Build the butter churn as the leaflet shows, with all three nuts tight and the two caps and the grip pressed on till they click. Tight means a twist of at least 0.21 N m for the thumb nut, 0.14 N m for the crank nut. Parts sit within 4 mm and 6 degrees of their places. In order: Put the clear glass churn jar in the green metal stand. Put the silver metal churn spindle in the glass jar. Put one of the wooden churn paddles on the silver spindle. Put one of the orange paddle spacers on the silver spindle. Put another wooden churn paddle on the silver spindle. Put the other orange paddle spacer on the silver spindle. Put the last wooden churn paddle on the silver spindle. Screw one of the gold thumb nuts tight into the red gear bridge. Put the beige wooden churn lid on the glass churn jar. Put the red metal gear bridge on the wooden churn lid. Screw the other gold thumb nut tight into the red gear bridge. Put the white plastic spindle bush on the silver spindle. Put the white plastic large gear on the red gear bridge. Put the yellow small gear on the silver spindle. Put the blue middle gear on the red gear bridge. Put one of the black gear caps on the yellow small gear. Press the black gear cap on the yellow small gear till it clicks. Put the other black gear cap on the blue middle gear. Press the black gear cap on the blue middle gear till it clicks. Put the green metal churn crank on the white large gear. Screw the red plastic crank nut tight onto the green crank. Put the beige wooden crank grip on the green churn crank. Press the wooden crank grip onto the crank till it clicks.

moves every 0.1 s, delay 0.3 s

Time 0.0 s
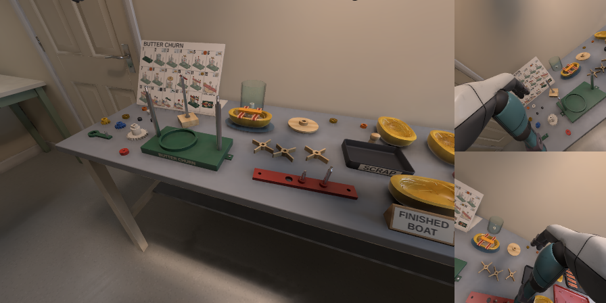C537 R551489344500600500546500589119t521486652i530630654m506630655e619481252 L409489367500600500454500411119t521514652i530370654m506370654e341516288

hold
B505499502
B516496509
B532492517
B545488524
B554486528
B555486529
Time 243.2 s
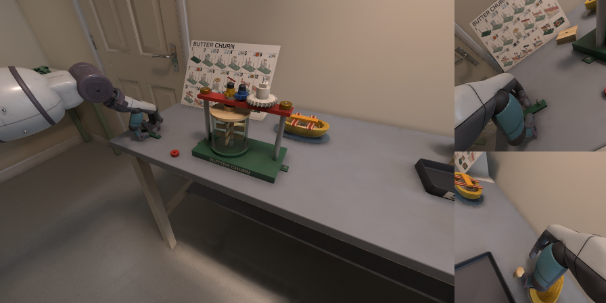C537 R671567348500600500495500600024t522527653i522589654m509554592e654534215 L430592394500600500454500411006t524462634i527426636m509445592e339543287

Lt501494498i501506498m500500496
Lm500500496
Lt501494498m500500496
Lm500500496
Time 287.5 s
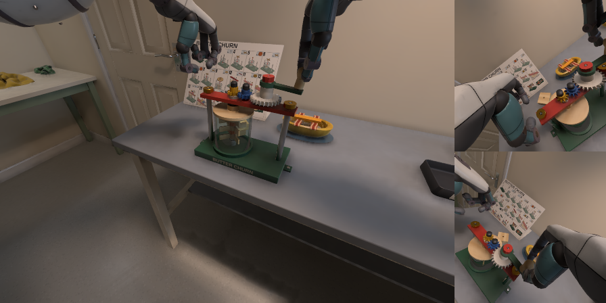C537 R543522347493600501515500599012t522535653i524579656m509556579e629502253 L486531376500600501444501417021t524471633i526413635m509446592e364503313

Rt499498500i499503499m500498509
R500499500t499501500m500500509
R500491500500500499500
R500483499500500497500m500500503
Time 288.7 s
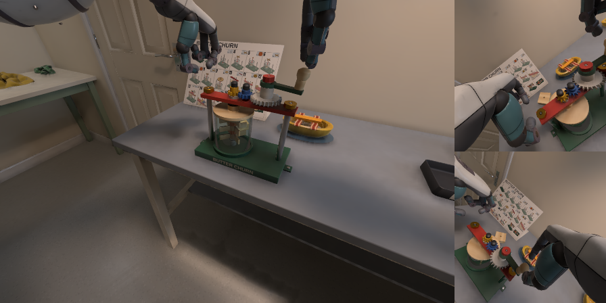C537 R542515347500600500515500599019t521530653i523586654m509554593e626496254 L486531376500600501444501417021t524471633i526413635m509446592e365503313

hold
Rt500504500i501497500
Rt500504500i501497500
Rt500504500i500497500
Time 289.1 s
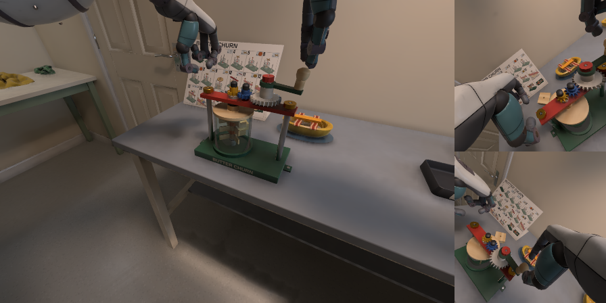C537 R542515347500600500515500599017t522532653i523585654m509554593e626496254 L486531376500600501444501417021t524471633i526413635m509446592e364503313

Rt500504500i500497500
Rt500504500i500497500
Rt499504500i500497500
Rt499504500i500497500
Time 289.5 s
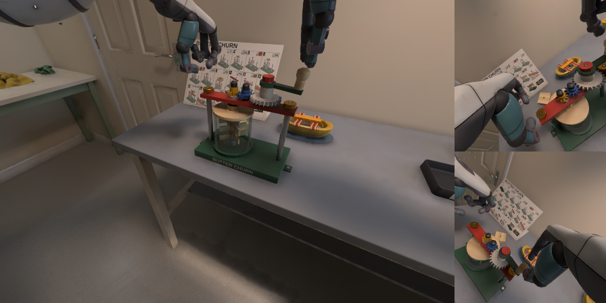C537 R542515347500600500515500599009t522538653i523581654m509554593e625496254 L486531376500600501444501417021t524471633i526413635m509446592e364503313

Rt500504500i501497500
Rt500504500i500497500
Rt500504500i500497500
Rt500504500i500497500
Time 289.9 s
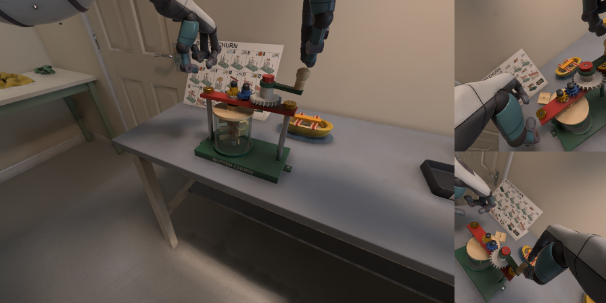C537 R542515347500600500515500599003t521543653i523577655m509554593e626496254 L486531376500600501444501417021t524471633i526413635m509446592e364503313

Rt500504500i500496500
Rt500504500
Rt500503500i501496500
Ri501496500
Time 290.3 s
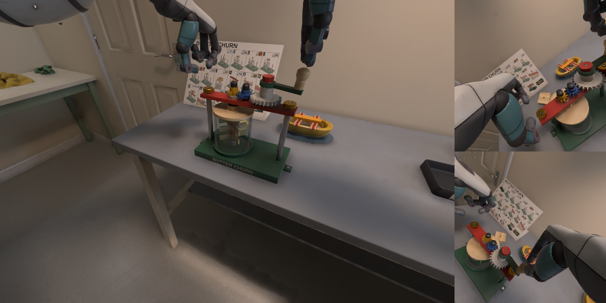C537 R542515347500600500515500599000t521547653i524574655m509554593e626496254 L486531376500600501444501417021t524471633i526413635m509446592e364503313

R500501500i501496500
R500504500i500496500
R499508500t500505499i500497499e502501498
R499510500t501515495i502487495m500500497
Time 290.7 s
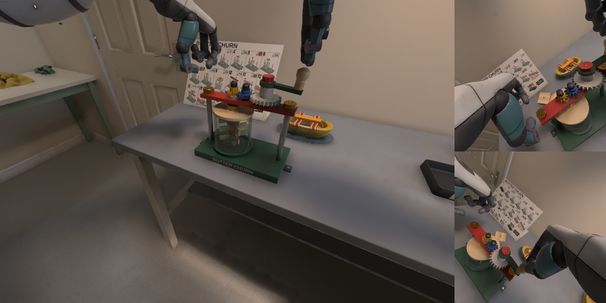C537 R542515347500600500515500599000t522551653i525570655m509554593e626496254 L486531376500600501444501417021t524471633i526413635m509446592e364503313

R499509500t501509497i501492497m500499496
R500507500t502516495i503486495m500499496
Rt501511497i501490497m500500496
Rt501507498i501494498
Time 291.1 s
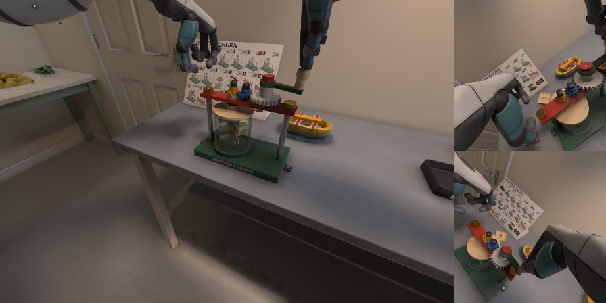C537 R542517347500600500515500599000t521552653i525567655m509554592e626496254 L486531376500600500444501417021t524471633i526413635m509446592e364502313

Rt501506498m500501499
R500503501i501495498
R500494500t501497500i500502500m500500502
R503485498t500482501i498515501m500500504
R516481487t500473500i497520500m500500506
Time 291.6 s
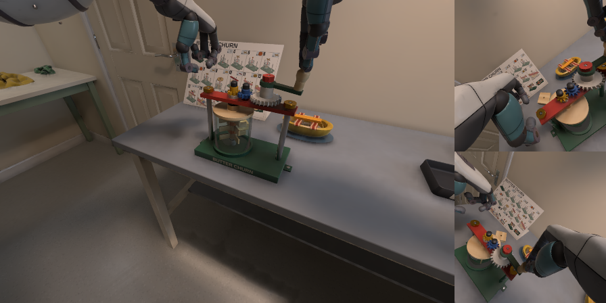C537 R542518347500600500515500599000t521553653i525568655m509554586e626497254 L486530376500600501444501417021t524471633i526413635m509446592e365503314

R530483474t500475500i497521500e520496471
R541486464t500485499i498512499e528500460
R546488461e530505456
R546490461e530509454
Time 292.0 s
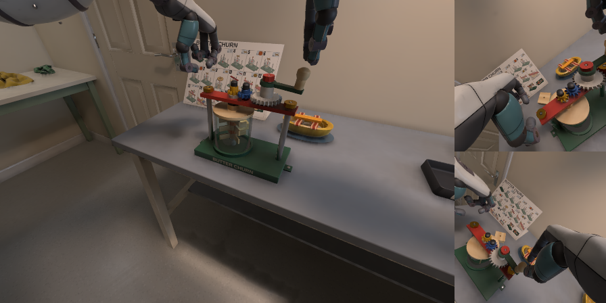C537 R545513344500600500515500599009t521538654i523581656m509554591e627495251 L486531376500600500444501417021t524471633i526413635m509446592e365502313

R544490463i500501500e527509454
R540491466
R535492471
R526494478
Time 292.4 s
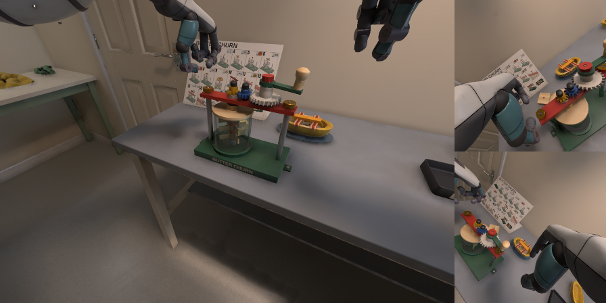C537 R562508329500600501515499599030t521523653i522593655m509554593e639497233 L486530376500600501444501417021t524471633i526413635m509446592e364503313

R517496486
R508498494
hold
hold
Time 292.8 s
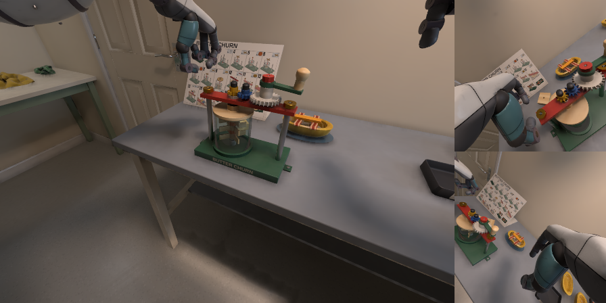C537 R577504316500600501515499599030t521523653i522593655m509554593e647501218 L486531376500600501444501417021t524471633i526413635m509446592e364503314

hold
hold
hold
hold
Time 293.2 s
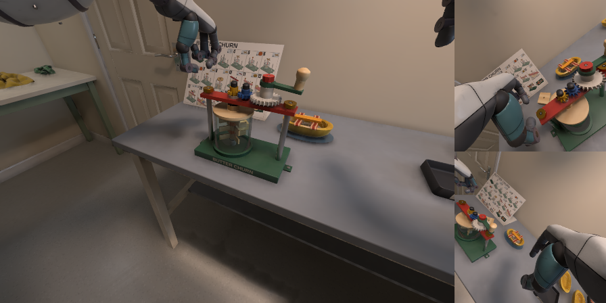C537 R579504314500600500515500599030t521523653i522593655m509554593e648501216 L486531376500600500444501417021t524471633i526413635m509446592e364503313

hold
hold
hold
hold
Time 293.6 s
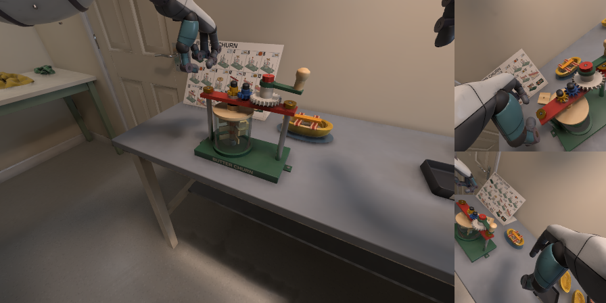C537 R579504314500600500515500599030t521523653i522593655m509554593e648501216 L486531376500600501444501417021t524471633i526413635m509446592e364502313

hold
hold
hold
hold
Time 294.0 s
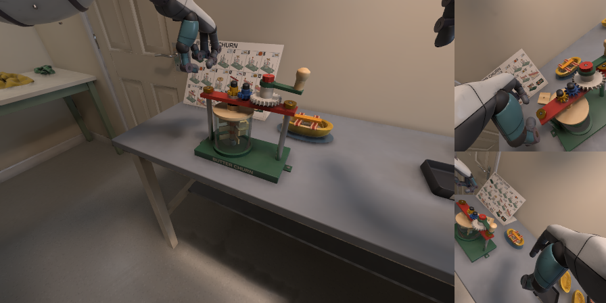C537 R579504314500600500515500599030t521523653i522593655m509554593e648501216 L486531376500600501444501417021t524471633i526413635m509446592e364502313

done
